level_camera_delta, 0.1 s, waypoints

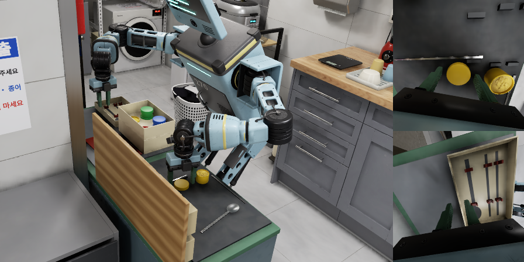R -359 820 1638, 0 100 0, 81 0 59, 28. L 12 877 1163, 0 100 0, 93 0 37, 74. Base. Camera 903, 4 49 87, 100 -8 0

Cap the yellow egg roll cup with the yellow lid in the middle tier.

R500500499501501499500 L500504500500500501500 B500500500
